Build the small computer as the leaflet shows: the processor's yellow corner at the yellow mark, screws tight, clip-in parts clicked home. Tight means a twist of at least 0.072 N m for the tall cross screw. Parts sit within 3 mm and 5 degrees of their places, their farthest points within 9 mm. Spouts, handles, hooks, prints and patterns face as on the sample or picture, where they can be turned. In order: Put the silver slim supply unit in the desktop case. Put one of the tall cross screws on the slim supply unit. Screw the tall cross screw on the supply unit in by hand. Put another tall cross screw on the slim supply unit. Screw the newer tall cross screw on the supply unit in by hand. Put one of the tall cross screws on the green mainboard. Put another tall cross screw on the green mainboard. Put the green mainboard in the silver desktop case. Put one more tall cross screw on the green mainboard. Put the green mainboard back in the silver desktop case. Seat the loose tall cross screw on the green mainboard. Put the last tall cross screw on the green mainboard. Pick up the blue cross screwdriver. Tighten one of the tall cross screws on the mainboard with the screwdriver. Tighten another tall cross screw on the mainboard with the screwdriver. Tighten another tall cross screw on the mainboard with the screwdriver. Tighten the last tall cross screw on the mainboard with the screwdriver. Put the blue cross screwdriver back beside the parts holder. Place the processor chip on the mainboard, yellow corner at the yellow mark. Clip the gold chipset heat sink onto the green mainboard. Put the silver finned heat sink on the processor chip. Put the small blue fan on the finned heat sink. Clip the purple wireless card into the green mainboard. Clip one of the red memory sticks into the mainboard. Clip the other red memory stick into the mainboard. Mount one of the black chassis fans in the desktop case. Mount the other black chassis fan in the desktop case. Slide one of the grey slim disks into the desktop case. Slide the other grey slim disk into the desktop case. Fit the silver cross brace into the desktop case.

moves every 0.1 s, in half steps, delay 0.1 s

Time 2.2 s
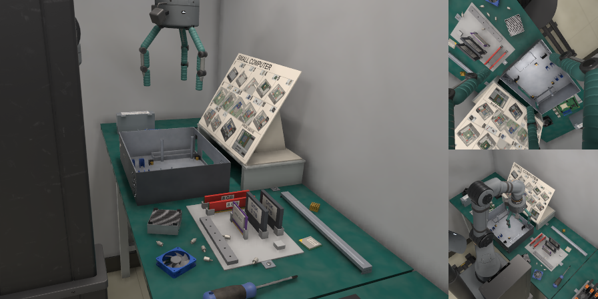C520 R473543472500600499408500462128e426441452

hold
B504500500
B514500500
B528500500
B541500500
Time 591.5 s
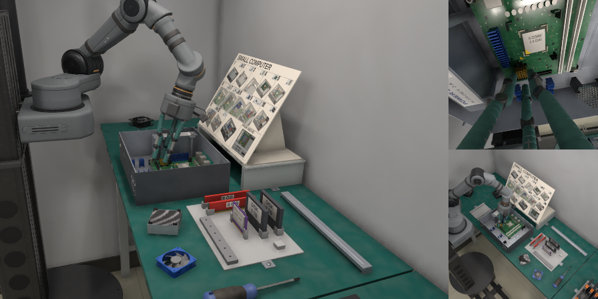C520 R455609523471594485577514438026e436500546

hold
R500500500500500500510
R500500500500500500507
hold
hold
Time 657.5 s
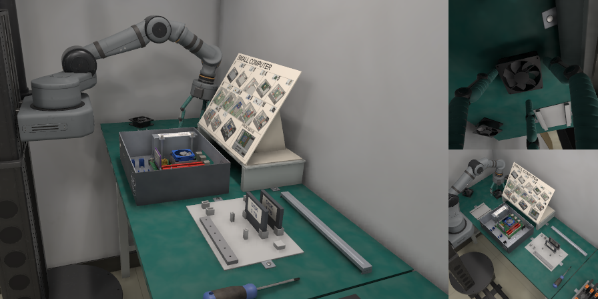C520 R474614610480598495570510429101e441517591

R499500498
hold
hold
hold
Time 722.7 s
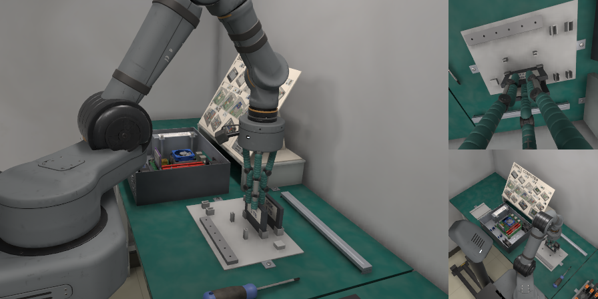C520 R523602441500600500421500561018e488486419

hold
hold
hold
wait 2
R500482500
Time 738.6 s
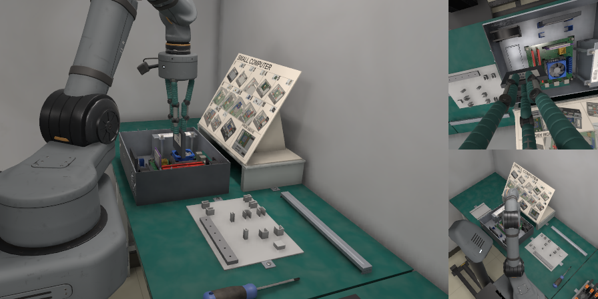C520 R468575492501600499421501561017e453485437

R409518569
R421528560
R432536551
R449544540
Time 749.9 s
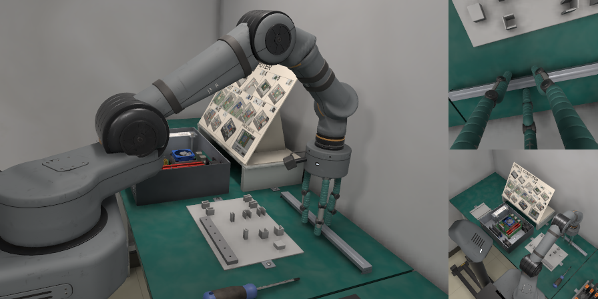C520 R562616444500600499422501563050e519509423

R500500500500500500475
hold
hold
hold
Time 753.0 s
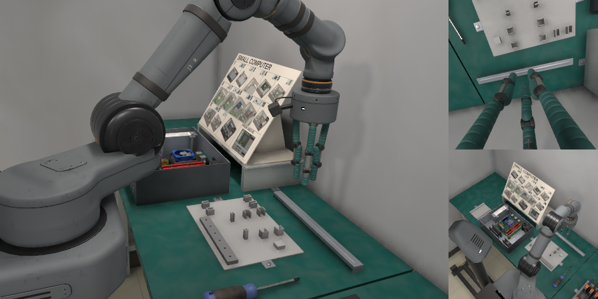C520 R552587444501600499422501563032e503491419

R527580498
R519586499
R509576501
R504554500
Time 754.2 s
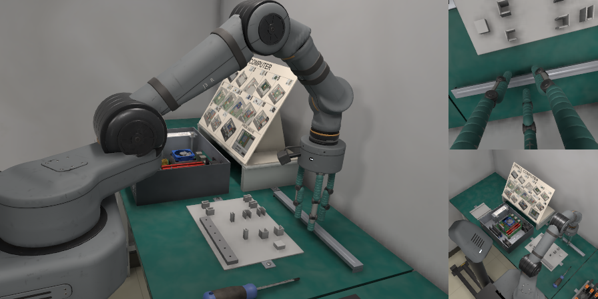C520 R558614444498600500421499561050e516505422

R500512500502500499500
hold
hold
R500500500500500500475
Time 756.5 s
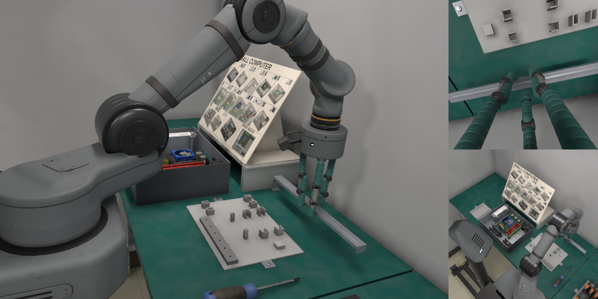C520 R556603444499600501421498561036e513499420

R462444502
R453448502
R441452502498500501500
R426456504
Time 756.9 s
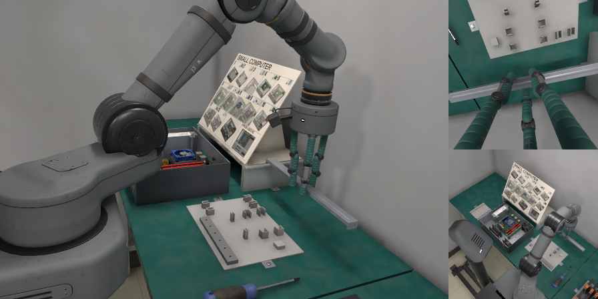C520 R549590444499600501421498561036e503491418

R410464506
R399470506e412468496
R392480505
R386488507498500501500
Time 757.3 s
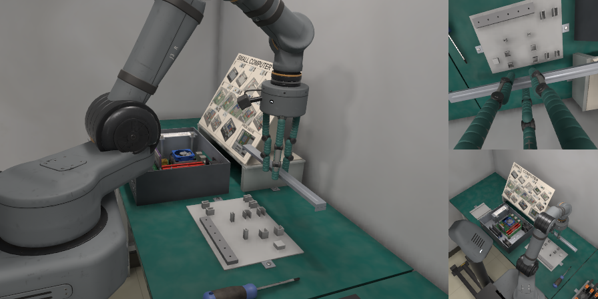C520 R531582445500600501421499561036e487483416

R389492512
R395496517
R401498527
R405498538
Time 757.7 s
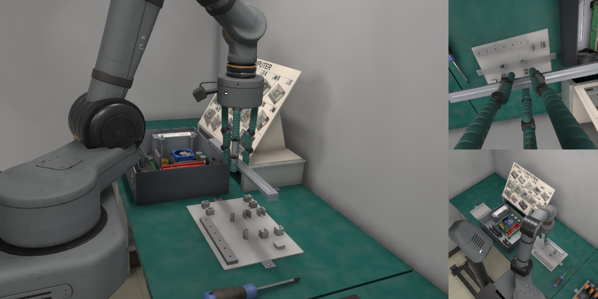C520 R507580447500600501421500561036e468478414

R408496550
R410498560
R411498573
R413498583
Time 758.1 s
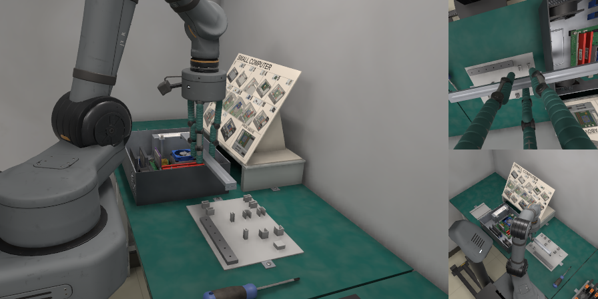C520 R488580457500600500421500561036e456477417

R417496589
R420496595
R424498602
R427500607
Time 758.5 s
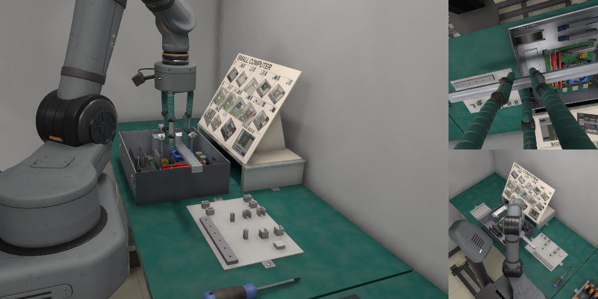C520 R470579475500600499421500561036e450480427

R432504605500498500500
R439512596
R452524580
R466532559
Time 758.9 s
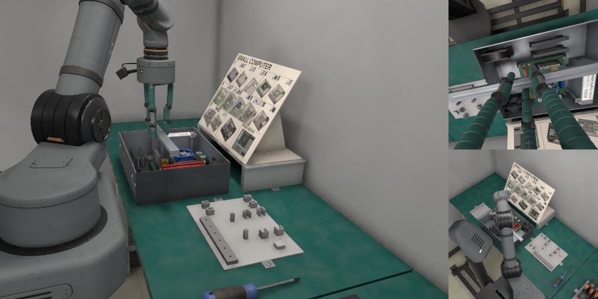C520 R455581497501600498421502561036e445489443

R482536535
R492534518e490518517
R499522507
hold
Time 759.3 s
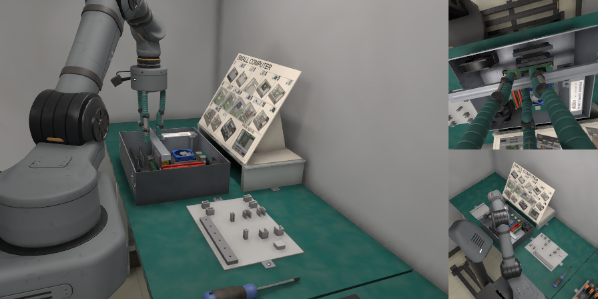C520 R449588506500600499421501561036e443495451

hold
hold
hold
R503504497503502501500
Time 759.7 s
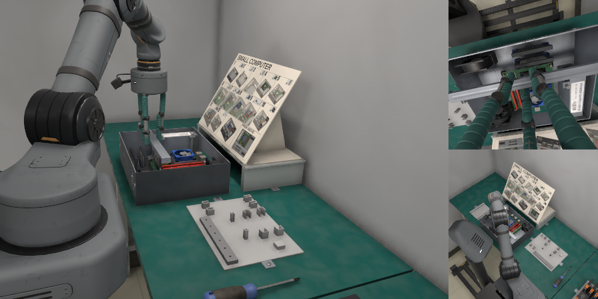C520 R449589506500600500421501561036e442495452

R503508497504502500500
R503512497504502500500
R501514497
R500514500
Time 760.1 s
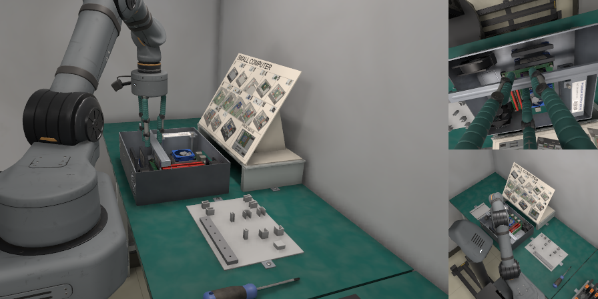C520 R449591505500600502421499562036e442495450

R500510500
R502506499
R500504500
hold
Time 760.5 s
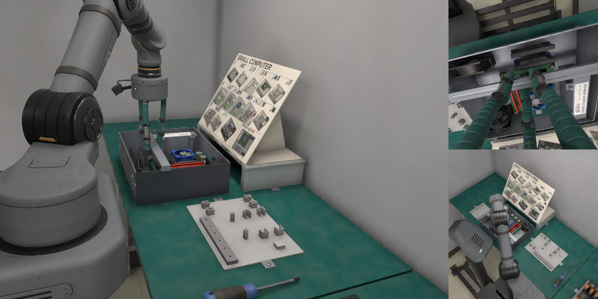C520 R449593505500600502421498562036e442495451

R499500503
R498498505
R498500505
hold
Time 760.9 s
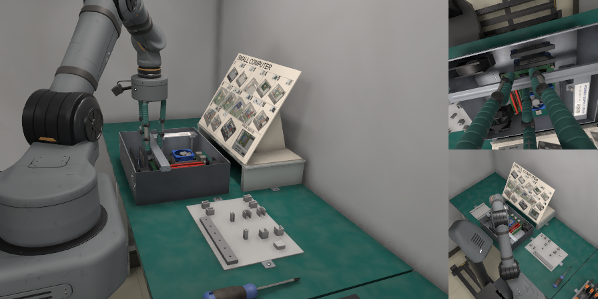C520 R449593506500600502421499562036e442496452

R499502503499500498500
hold
R501504502
hold
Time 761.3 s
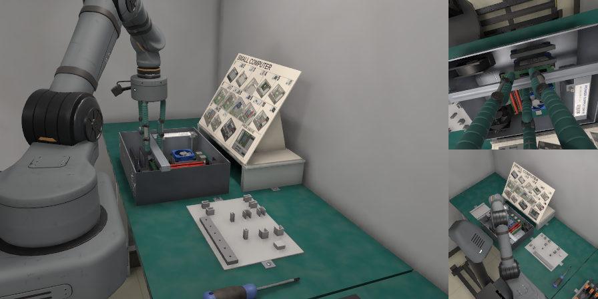C520 R449594506501600501421500562036e442496452

hold
hold
hold
R501502502
R501506502
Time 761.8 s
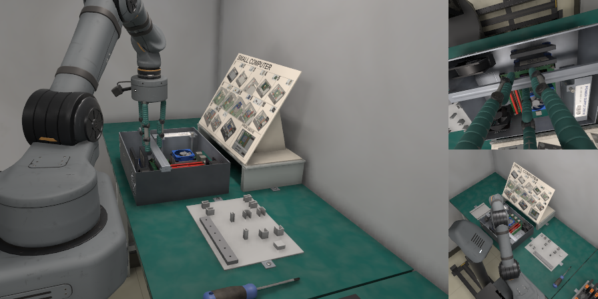C520 R449594506500600501421499561036e442496452

R501510502
R501514502
R501518502
R501520502
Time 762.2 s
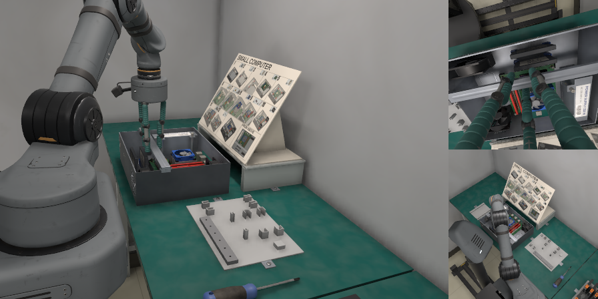C520 R449595506500600502421499561036e442496452

R501524502
R501528502
R501532502
R501536502
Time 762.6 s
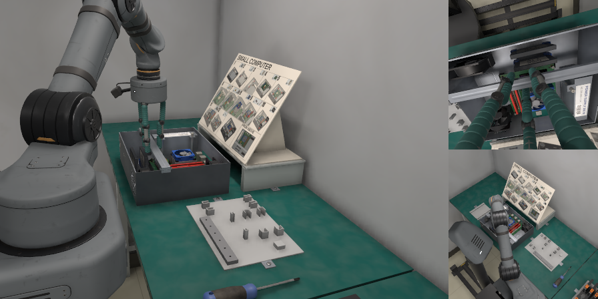C520 R449595506501600503421499561036e442496452

R501540502
R500504506498500501500
R501504504
R501502504498500501500
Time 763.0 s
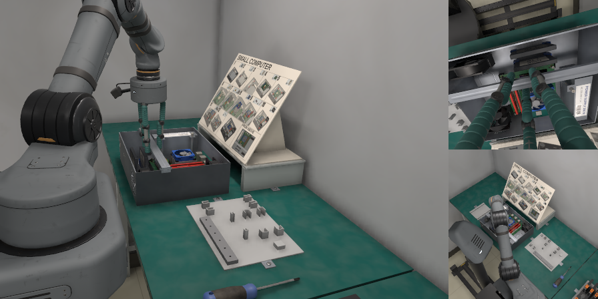C520 R449595506501600502421499562036e442496452

hold
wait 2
R501500502
hold
hold
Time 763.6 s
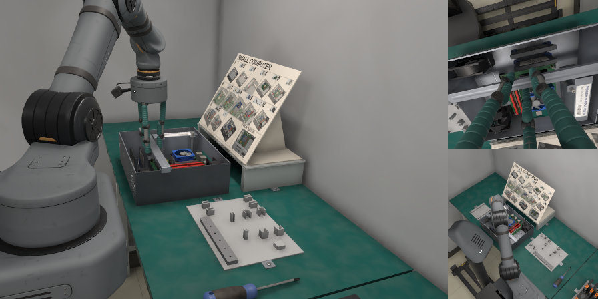C520 R449595506501600502421499561036e442496452

hold
R500500500
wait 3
R500500500500500500512
hold
hold
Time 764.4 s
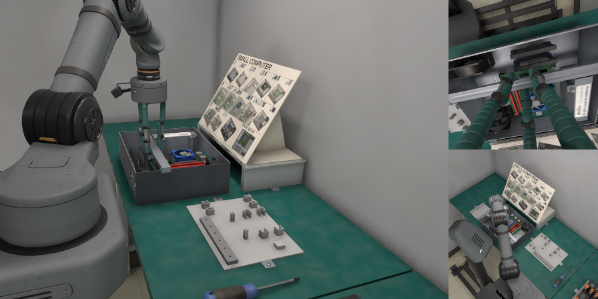C520 R449595506501600502421499561037e442496452

hold
hold
hold
R501488502498500501500
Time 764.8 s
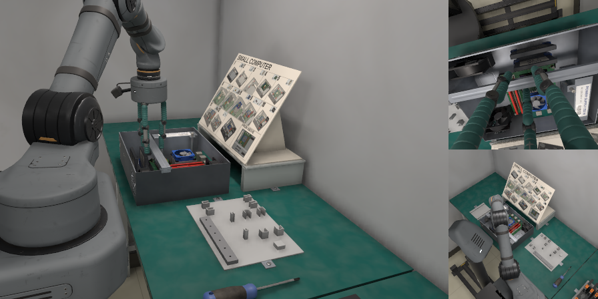C520 R449595506501600502421499561048e442496452

R501474502
R501464502
R497458499500500500522
R493446494
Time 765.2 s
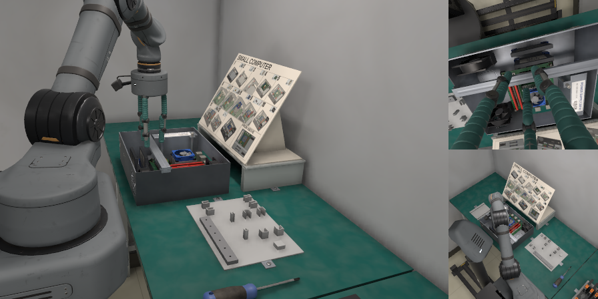C520 R449589506500600501421499562048e442495451

R489434489498500501500
R485424478
R477424468
R472428462498500501500
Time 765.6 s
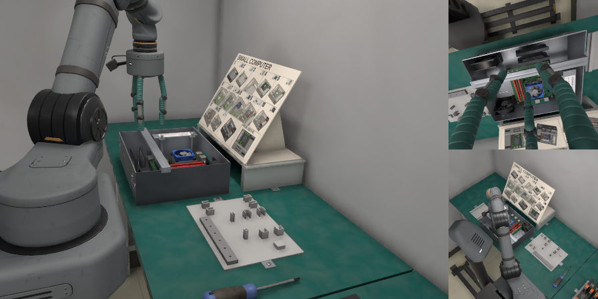C520 R447574503500600501421499562070e441490446

R469436461496500501500
R475450469
R483468479
R491484489
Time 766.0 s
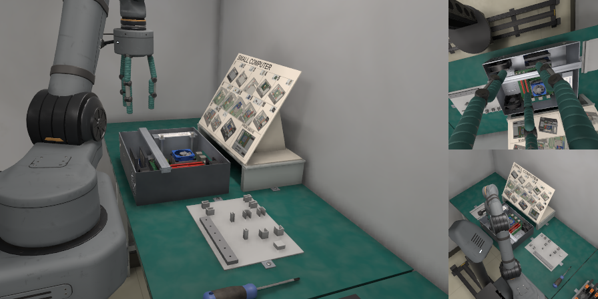C520 R441562495500600500421500562070e438484437

hold
hold
hold
hold
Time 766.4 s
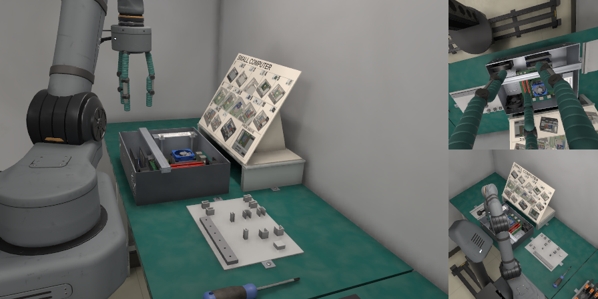C520 R441560494500600500421500562070e438484436

hold
hold
hold
hold
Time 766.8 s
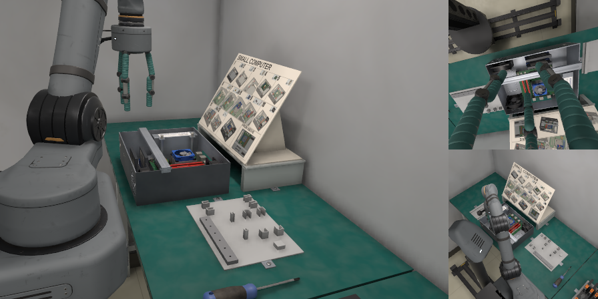C520 R441561494500600500421500562070e438484436

hold
hold
hold
hold
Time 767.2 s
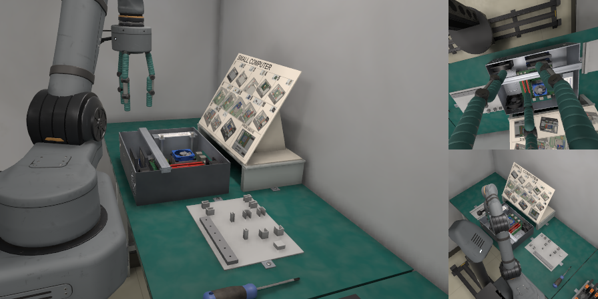C520 R441561494500600500421500562070e438484436

done
